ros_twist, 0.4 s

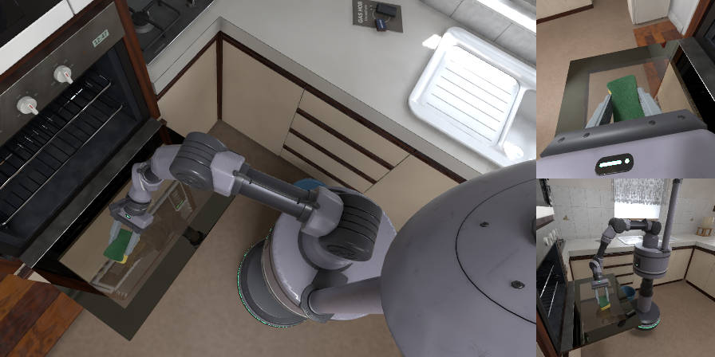R 531 291 812, -3 71 -71, 100 3 0, 51. Camera 163 286 1939, 9 -37 -93, -84 -53 13

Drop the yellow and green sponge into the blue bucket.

twist: {linear: {x: -0.020, y: -0.045, z: 0.002}, angular: {x: 0.00, y: -0.02, z: -0.14}}
gripper: {position: 0.049}
